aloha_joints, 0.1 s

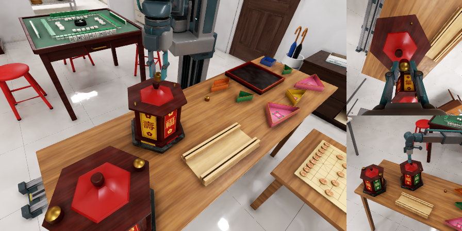R joints -62 105 179 177 0 -105 -165, 418 697 295, -1 0 -100, -73 68 0, 25. Torso joints 605. Base. Camera 574 1157 577, -31 -65 -69, -92 39 5
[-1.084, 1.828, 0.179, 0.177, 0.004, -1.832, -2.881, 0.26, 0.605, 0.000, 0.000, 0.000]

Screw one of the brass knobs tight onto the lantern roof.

[-1.014, 1.820, 0.199, 0.197, -0.001, -1.821, -2.935, 0.01, 0.605, 0.000, 0.000, 0.000]
